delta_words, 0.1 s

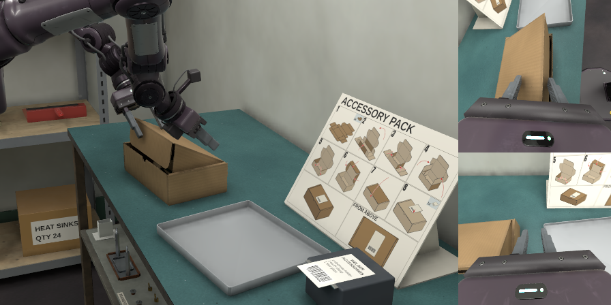R -41 485 1368, 60 71 37, 52 0 -85, 26. L -199 519 1562, 48 75 -46, -83 22 -51, 54. Base. Camera 660, 0 35 94, 100 -1 0

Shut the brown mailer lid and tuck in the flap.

R right 0 tipaway 0 L left 3 down 12 near 1 tipaway 3 tipright 5 close 1 B500500500
